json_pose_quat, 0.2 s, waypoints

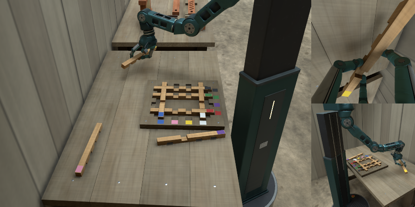R 517 314 79, 37 23 -90, 80 41 44, 63, tips 0 -8 150, 48 28 156, -48 28 156. Base. Camera -916 896 890, 73 -33 -60, -44 -90 -4
{"arm": {"position": [0.517, 0.314, 0.079], "rotation": [0.102, 0.504, 0.833, 0.201], "gripper": 0.063, "thumb": [0.000, -0.008, 0.150], "index": [0.048, 0.028, 0.156], "middle": [-0.048, 0.028, 0.156]}, "base": [0.000, 0.000, 0.000]}

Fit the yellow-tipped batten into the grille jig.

{"arm": {"position": [0.448, 0.355, 0.096], "rotation": [0.142, 0.188, 0.935, 0.265], "gripper": 0.049, "thumb": [0.000, -0.002, 0.146], "index": [0.043, 0.025, 0.155], "middle": [-0.043, 0.025, 0.155]}}
